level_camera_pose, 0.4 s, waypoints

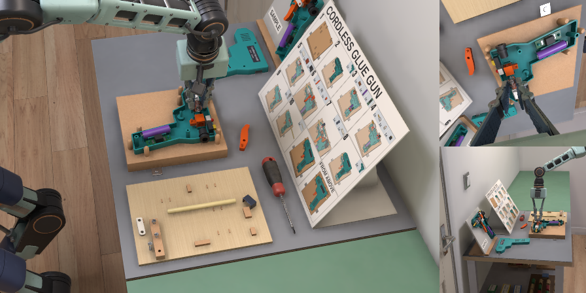R -22 966 1030, -6 97 25, -98 -1 -19, 15. Base. Camera 1880, 2 73 68, 100 -3 0
R495742508494597525402499481015 B500500500

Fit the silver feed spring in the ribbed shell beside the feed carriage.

R495742508495596526402500480010
